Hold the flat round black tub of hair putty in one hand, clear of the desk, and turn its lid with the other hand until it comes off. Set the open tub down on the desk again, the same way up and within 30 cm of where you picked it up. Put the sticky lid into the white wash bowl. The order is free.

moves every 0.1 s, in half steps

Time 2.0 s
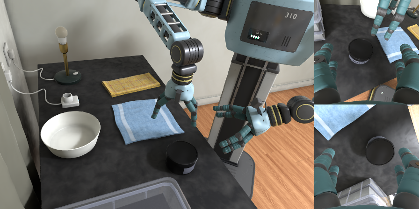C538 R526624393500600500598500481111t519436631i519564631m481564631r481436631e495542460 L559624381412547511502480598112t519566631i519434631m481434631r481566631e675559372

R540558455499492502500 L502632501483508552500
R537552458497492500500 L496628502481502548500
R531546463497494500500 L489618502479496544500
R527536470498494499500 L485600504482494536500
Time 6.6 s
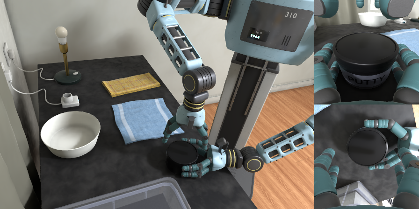C538 R534637382500600500599500487111t519436631i519564631m481564631r481436631e502549444 L537658382401511506506500600107t519560631i519437631m481441631r481554631e649604394

Lt500492501i500512503m500513502r500489501
Lt500476502i500536503m500537500r500467499
Lt500462499i500558497m500558492r500447491
Lt500460498i500562493m500562489r500441487
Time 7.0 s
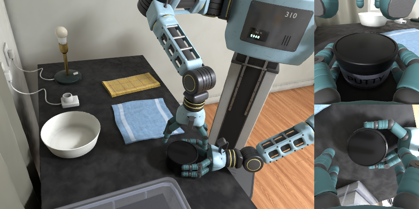C538 R534637382500600500599500487111t519436631i519564631m481564631r481436631e502549444 L537658382401511506506500600098t519555631i519441632m481444631r481551632e649604394

Lr500441486
Lm500561488r500442486
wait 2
Lt500503502i500503502
Lt500519495i500486495
Lt500526490i500481491
Lt500531484i500481491
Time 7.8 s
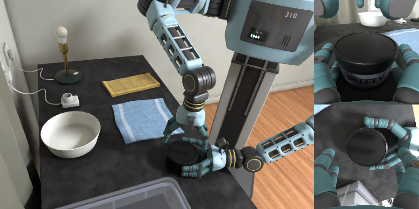C538 R534637382500600500599500487111t519436631i519564631m481564631r481436631e502549444 L537658382401511506506500600112t519570629i519432629m481445631r481551632e649603394

Lt500523486i500481489
L502498501i500490495
Li500493496
Lt500501500i500496498
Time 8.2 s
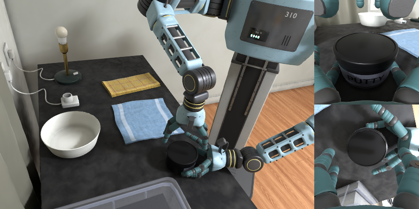C538 R534637382500600500599500487111t519436631i519564631m481564631r481436631e502549444 L537658382401511506506500600112t519592615i519416621m481445631r481551632e649604394

Lt500499501i500496498
hold
hold
R504500501499498502500 L502480501
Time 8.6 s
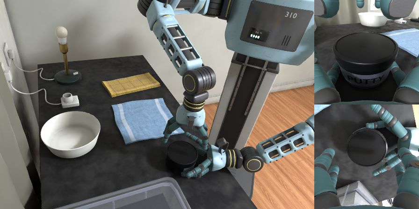C538 R534637382500600500599500487111t519436631i519564631m481564631r481436631e502549444 L537658382401511506506500600112t519591616i519412619m481445631r481551632e649604394

R506500499 L502462501
L502440501
L502428501499500502500
L503434502
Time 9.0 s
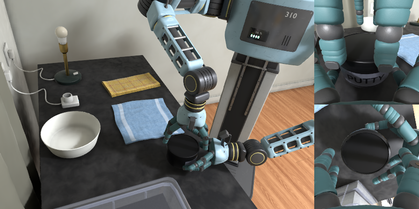C538 R535637382500600500599500487111t519436631i519564631m481564631r481436631e503549444 L537648382401511506506500600112t519591616i519412619m481445631r481551632e654601390

L503446502
L502468501
L502484501
hold
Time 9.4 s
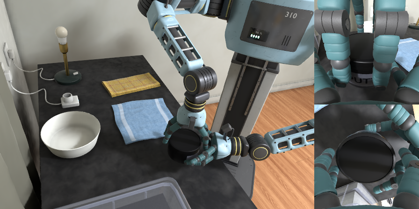C538 R535637382500600500599500487111t519436631i519564631m481564631r481436631e503549444 L537643382401511506506500600112t519591616i519412619m481445631r481551632e658599387

hold
hold
hold
R503500502
hold
hold
R503498502
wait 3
Rt500505500i500495500m500495500r500505500
hold
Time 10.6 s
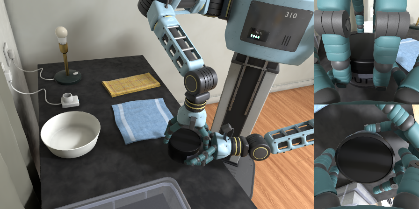C538 R535637382500600500599500487107t519439631i519562631m481562631r481438631e503549444 L537643382401511506506500600112t519591616i519412619m481445631r481551632e658599387

Rt500505500i500495500m500495500r500505500
Rt500505500i500495500m500495500r500505500
Rt500505500i500495500m500495500r500501500
Rt500499500i500495500m500495500r500499500
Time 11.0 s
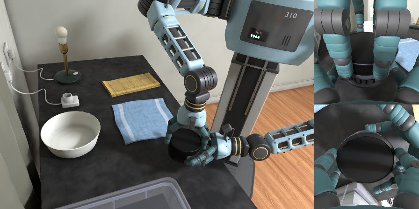C538 R535637382500600500599500487096t519443631i519556631m481556631r481442631e503549444 L537643382401511506506500600112t519591616i519412619m481445631r481551632e658599387

Rt500498500i500496500m500495500
Ri500495500m500501500
Ri500495500
Rt500508501i500491501m500490501r500511502
Rt500524502i500469499m500465499r500535502
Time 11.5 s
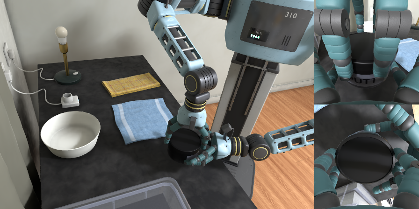C538 R535637382500600500599500488095t519441631i519553631m481555631r481440631e503549444 L537643382401510506506500600112t519591616i519412619m481445631r481551632e658599387

Rt500538500i500448491m500445491r500557495
R502498501500494500500t500541498i500441486m500440486r500562490
R502498501500482500500
R502498501500460500500i500441485m500440485
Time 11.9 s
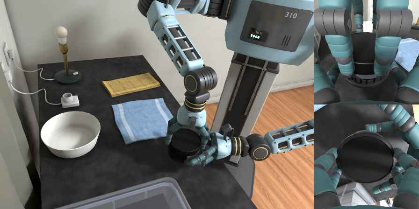C538 R535637382500600500600500491090t520445631i519551631m481552632r481444632e503549444 L537643382401511506506500600112t519591616i519412619m481445631r481551632e658599387

R503498502502434501500
R505498503502410501500m500441485 L500496503
R507498505503390500500e502502497
R507500505503376500500e501502498
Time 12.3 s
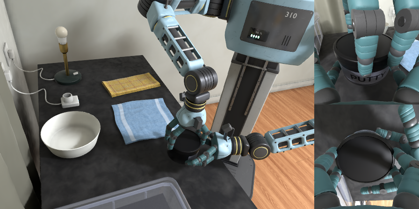C538 R535637382499600500593501537090t521445631i519550631m481551632r481444632e503549444 L537643382401511503503500600112t519591616i519412619m481445631r481551632e659600388

R505498503501370498500e501500498
R506498502501370498500
R506498502503372500500
R506498502503374500500
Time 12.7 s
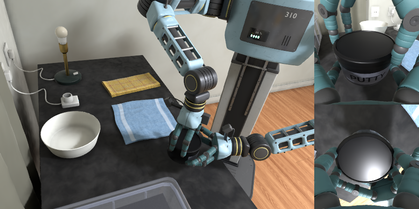C538 R535637382499600499540501592090t521445631i519551631m481551632r481444632e502549444 L537643382401511505505500600112t519591616i519412619m481445631r481551632e659600388

R506498502503374500500
R506498502502374497500
R508500503502374497500
R508500503502374497500i501442486m501442486r501560490
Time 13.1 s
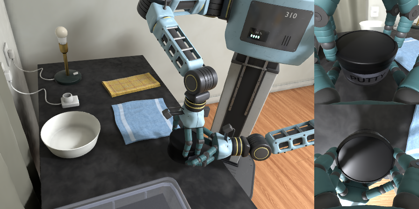C538 R534637382499600500464500593090t521445631i519551631m481552632r481444632e502551444 L538643382401511505505500600112t519591616i519412619m481445631r481551632e659599387

R508500503501374498500i501442485m501441485r501560490e501502498
R508498503502374497500i501442485m501441485r501560490
R508498503502374497500i501442485m501441485r502559490
R508500503502374497500i502442485m502441485r502559490
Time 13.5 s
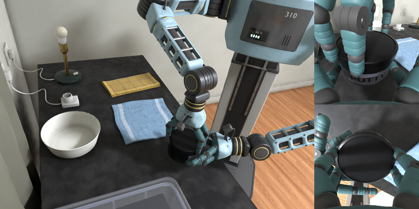C538 R534636382499600500409499542090t521445631i519551631m481552632r481444632e502551444 L538643382401511506506500600112t519591616i519412619m481446631r481551632e659599387

R509500504502374497500i502442485m502441485r502559490
R509500504502374497500i502442485m502441485r502559490
R509500504502374497500t497539497i502442485m502441485r502559490e502502497
R508500503502374497500i502441486m502441486r502559490
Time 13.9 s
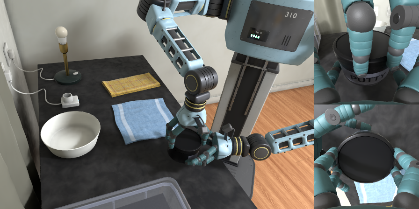C538 R534636382499600500406499466090t521446631i519551631m481552631r481445632e502552444 L538644382401511506506500600112t519591616i519412619m481446632r481551632e659599387

R507498505502374497500i502441486m502441486r502559490
R507500505502376497500i502441486m502440486r502558490
R507500505502376497500i502441486m502440486r502558490
R507500505504374498500i502441485m502440485r502558490
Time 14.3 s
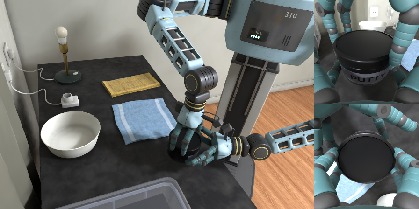C538 R534636382499600500456499410090t520446631i519552631m481553631r481445632e502553445 L537643382401511506506500600112t519591616i519412619m481446632r481551632e658599387

R507500505503374500500i502440484m502440485r502558490e502502497
R507500505501388498500i502440484m502440485r503558490e501500498
R507500505501410498500i502440484m502440485r503558490e501500498
R505494503501440498500i502440484m502440485r503558490
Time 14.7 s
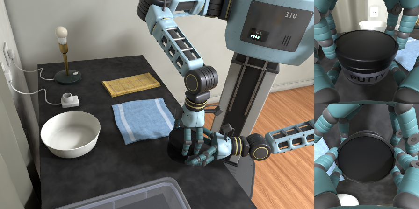C538 R535636382499600500523500403090t520446631i519551631m481553631r481444632e502552445 L537643382401511506506500600112t519591616i519412619m481446632r481551632e658599387

R505486503501468498500i503440484m503440485r503558490
R505482503i503440484m503440485r503558490
Ri503440484m503440485r503558490
Ri503440484m503440485r503558490
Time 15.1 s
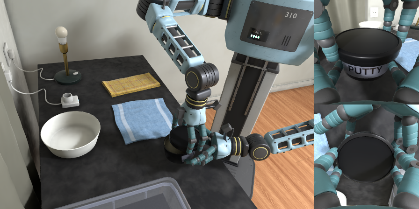C538 R535634382500600500537500407090t520446631i519551631m481552632r481445632e501552445 L537643382401511506506500600112t519591616i519412619m481448632r481549632e658599387

Ri503440484m503440485r503558490
Ri503440484m503440485r503558490
Ri503440484m503440485r503558490
R492488504500504500500i503440484m503440485r503558490 L502504501
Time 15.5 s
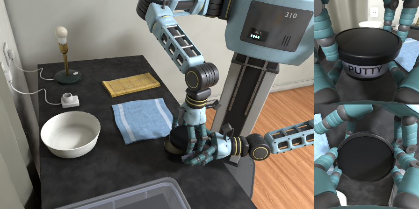C538 R535634382500600500537500407090t520446631i519551631m481552632r481445632e501552445 L537643382401511506506500600112t519591616i519412619m481448632r481549632e658599387

R478468507500510500500i503440484m503440485r503558490 L502514501
R455460512499528502500i503440484m503440485r503558490 L502526504
R434468517498552503500i503440484m503440485r503558490 L502534504
R417484519495574504500i503440484m503440485r503558490 L502540501
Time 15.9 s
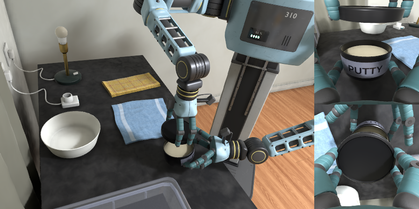C538 R526628384499600499516500401090t520446631i519551631m481552632r481445632e498550450 L537648382401510506506500600112t519591616i519412619m481448632r481549632e656600389

R410496519494584505500i503440484m503440485r504558490 L502542501
R407504520492588504500i503440484m503440485r504558490 L502540501
R407506520492588504500i503440484m503440485r504558490e482500539 L502536501
R406508521493588503500i503440484m503440485r504557490 L503530502
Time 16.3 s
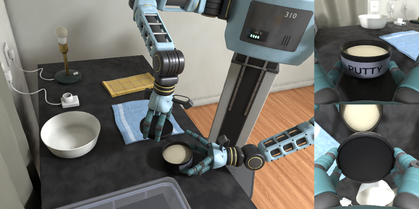C538 R509629387496600497462495408090t520446631i519551631m481552632r481445632e494550459 L537656382401510506506500600112t519591616i519412619m481448632r481549632e651603392

R407506520492588501500i503440484m503440485r504557490 L503520502
R406506521490588503500i504440484m504440485r504557490 L503514502
R407506520490586503500i504440485m504440485r504557491
R407506520489586502500i504440485m504440485r504557491 L502502501
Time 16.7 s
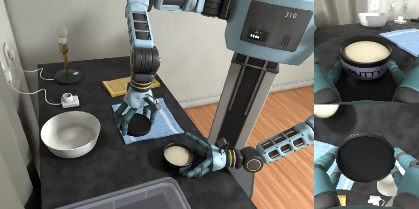C538 R491631391493600495419491442090t520446631i519551631m481552632r481445632e491551466 L537658382401510506506500600112t519591616i519412619m481448632r481549632e649604394

R407508520489588502500i504440485m504440485r504557491
R407506520487588501500i504440485m504440485r504557491
R407506520487586501500i504440485m504440485r504557491e497504515 L502498501500500500500
R407508520486586500500i504440485m504440485r504557491e497504510
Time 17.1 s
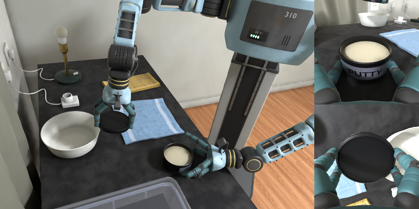C538 R474632394490599492401489494090t520446631i519551631m481552632r481445632e490553470 L537658382401510506506500600112t519591616i519412619m481448632r481549632e649604394

R407508520486586500500i504440485m504440485r504557491
R407510520484588498500i504440485m504440485r504557491
R409512521484588498500i504440485m504440485r504557491
R410516519484586498500i504440485m504440485r505557491
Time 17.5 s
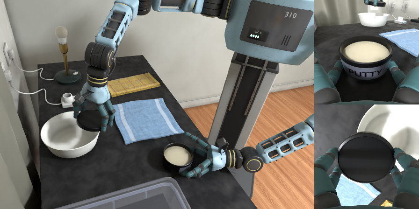C538 R456635397487599490412493548090t520446631i519551631m481552632r481445632e489555471 L537658382401510506506500600112t519591616i519412619m481448632r481549632e649604394

R413520519484582498500i504440485m504440485r505557491
R422522516486570500500i504440485m504440485r505557491
R435524515488550499500i504440485m504440485r505557491
R456520510493530500500i504440485m504440485r505557491
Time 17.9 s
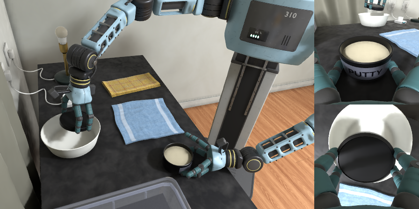C538 R442639400484598488439500579090t520446631i519551631m481552632r481445632e490559468 L537658382401510506506500600112t519591616i519412619m481448632r481549632e649604394

R477512505i504440485m504440485r505557491
Ri504440485m504440485r505557491
Rt497539498i505440485m505440485r505557491
Ri505440485m505440485r505556491
R504496501499500502500i505440485m505440485r505556491
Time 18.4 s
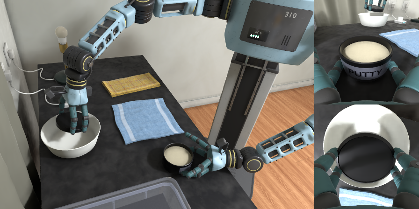C538 R440641401484598488441500581090t520446631i519551631m481552632r481445632e491560466 L537658382401510506506500600112t519591616i519412619m481448632r481549632e649604394

Ri505440485m505440485r505556491
Ri505440485m505440485r505556491
R503498502i505440485m505440485r505556491
R502508501t497533500i505449491m505448491r506547496 L502500501i500499499m500531499r500470498
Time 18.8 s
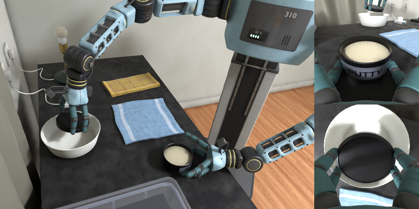C538 R440641400483598487441500581090t519446631i519551631m481552632r481445632e491560467 L537658382401510506506500600112t519591616i519412619m481448632r481549632e649604394

R500524500t496525501i506459496m506459496r506536499 Li500501500m500499500r500499500
R498544499t497520502i506467498m506466498r506528501 Li500501500m500498500r500502500
R498558496t497517502i506472499m506471499r506523501 Li500500501m500497500r500503500
R498564496t498515502i506476500m506475500r506519502
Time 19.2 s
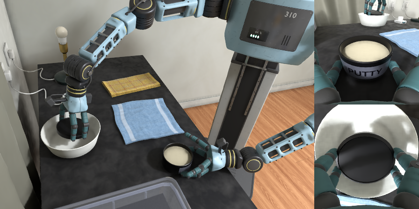C538 R439649400484598488441500581091t519444631i519551631m481552631r481443631e492564463 L537659382401510506506500600112t519591616i519412619m481444632r481552632e648604394

R498564496t498513502i506478501m506478501r505517502
R498554499t498512502i506480501m506480501r504516502 Lt500496503i500504502m500495500r500505500
R498542499t498511502i505482501m505481501r504515502 Lt500487510i500512508m500491500r500512500
R500526500i505483501m505482501r504514502 Lt500482512i500516510
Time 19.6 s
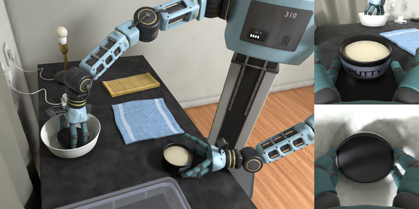C538 R438659399484598488441501581092t518443631i519551631m481552632r481443631e497573456 L537659382401510506506500600112t519584622i519418623m481438632r481559632e648604394

R503512500t498510502i505484501m505483501r503513502 Lt500482510i500516508m500494499r500509499
R503502502i505484501m505484501r503513502 Lt500487506i500512506
Rt499510502i505485501m505484501r503513502 Lt500492503i500508503
Ri505485501m505485501r503512502 Lt500496502
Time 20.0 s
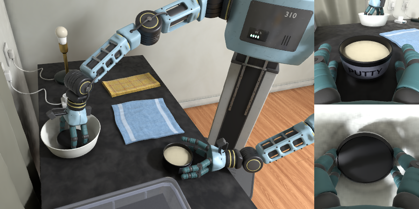C538 R438661399484598488441500581092t518443631i519551631m481552632r481442631e499575454 L537659382401510506506500600112t519568630i519431630m481435631r481565631e648604394

Ri505485501m505485501r503512502 Li500503501
Ri505485501m505485501r503512502
Ri505485501m505485501r503512502 Li500501501
R508494503i505485501m505485501r503512502 Lt500499500
Ri505485501m505485501r502512502
Ri505486501m505485501r502512502
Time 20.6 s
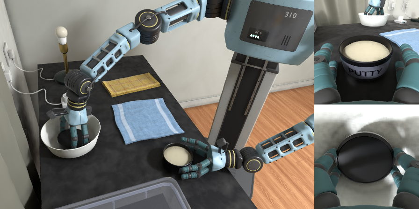C538 R439661399483598488441500581092t518443631i519551631m481552631r481442631e498574455 L537659382401510506506500600112t519566631i519433631m481434631r481566631e648604394

Ri505486501m505485501r502512502
Ri505486501m505485501r502512502
Ri505485501m505485501r502512502
Rt499507501i503489501m503489501r502509502 L506498502
Rt500502501i501496501m501496501r501503501 L523496499
Rt500499500i500501500m500501500r500499500 L546490498
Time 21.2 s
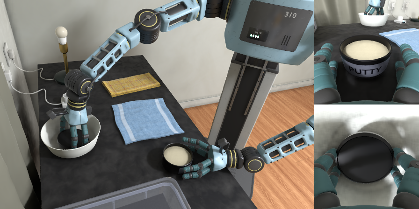C538 R438661399484598488441500581094t518442631i519552632m481553632r481441631e498574455 L539658382401510506506500600112t519566631i519434631m481434631r481566631e650604393

Rt500497500i500503500m500503500r500497500 L568482497
R504492501t500497500i500504500m500504500r500497500 L584472496
R505476503i500503500 L590462495
R507456505t500499500i500506500m500505500r500500501 L590452495
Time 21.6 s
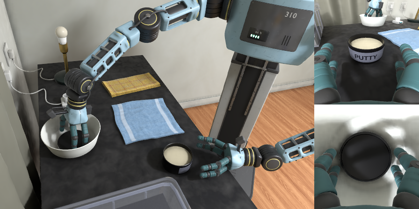C538 R439658399483598488441500581101t518439631i519556631m481557631r481438631e497573456 L553653381401511506506500600112t519566631i519434631m481434631r481566631e665601389

R507434507r500501500 L584448496
R509416509 L576448497
R512406511e474434543 L563456498
R516402512i500501500 L547468499
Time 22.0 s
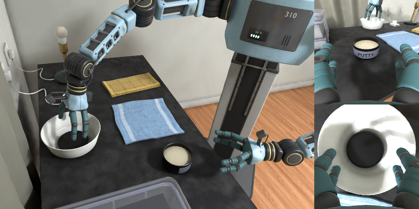C538 R440644400483598487441500581105t518439631i519560631m481560631r481439631e492563464 L566645381401511506506500600112t519566631i519434631m481434631r481566631e681595386

R520406514 L527480500
R521416515501500498500 L513490499
R520432514
R515448510
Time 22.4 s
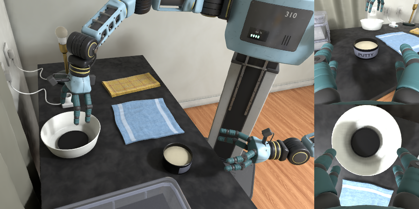C538 R443629403483598487441500581106t518439631i519561631m481560631r481440631e489554473 L568643380401510506506500600112t519566631i519434631m481434631r481566631e684593386

R510468507
hold
hold
hold
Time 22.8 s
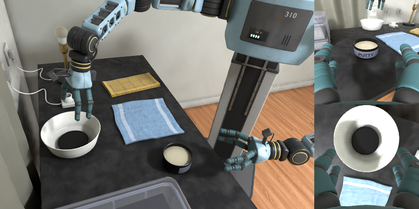C538 R444627403483598488441500581106t518439631i519561631m481560631r481440631e489553475 L568643380401510506506500600112t519566631i519434631m481434631r481566631e684593386

hold
hold
R502498501
hold
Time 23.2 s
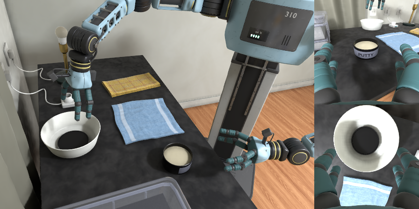C538 R443627403483598488441500581106t518439631i519561631m481560631r481440631e489553475 L568643380401510506506500600112t519566631i519434631m481434631r481566631e684593386

hold
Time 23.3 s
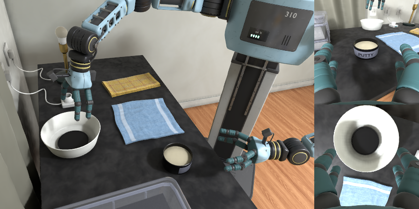C538 R443627403483598488441500581106t518439631i519561631m481560631r481440631e489553475 L568643380401510506506500600112t519566631i519434631m481434631r481566631e684593386

R503498500
hold
hold
hold
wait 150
done
